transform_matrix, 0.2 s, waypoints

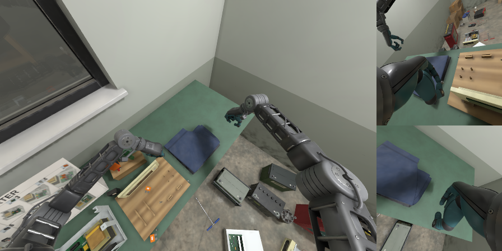R 672 -171 181, -20 -24 -95, 61 73 -32, 12, tips 17 27 107, 17 65 108, 7 44 75, -10 40 66. L 405 225 137, 0 0 -100, -20 98 0, 0, tips 18 -38 106, 20 -52 107, 7 -45 65, -10 -42 58. Base. Head 11 59. Camera 227 13 828, 51 10 -86, 20 -98 0
right matrix: -0.767 0.608 -0.204 0.672 0.642 0.728 -0.241 -0.171 0.002 -0.316 -0.949 0.181; gripper: 0.012; thumb: 0.017 0.027 0.107; index: 0.017 0.065 0.108; middle: 0.007 0.044 0.075; ring: -0.010 0.040 0.066
left matrix: -0.980 -0.200 -0.001 0.405 -0.200 0.980 0.004 0.225 0.000 0.004 -1.000 0.137; gripper: 0.000; thumb: 0.018 -0.038 0.106; index: 0.020 -0.052 0.107; middle: 0.007 -0.045 0.065; ring: -0.010 -0.042 0.058
base: 0.000 0.000 0.000
head: 0.199 1.028

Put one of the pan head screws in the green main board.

right matrix: -0.767 0.608 -0.204 0.672 0.642 0.728 -0.242 -0.171 0.001 -0.317 -0.949 0.181; gripper: 0.004; thumb: 0.017 0.031 0.105; index: 0.018 0.061 0.106; middle: 0.007 0.044 0.074
left matrix: -0.933 -0.361 0.000 0.401 -0.361 0.932 0.003 0.224 -0.001 0.003 -1.000 0.154; thumb: 0.018 -0.041 0.105; index: 0.020 -0.048 0.105
head: 0.200 1.028
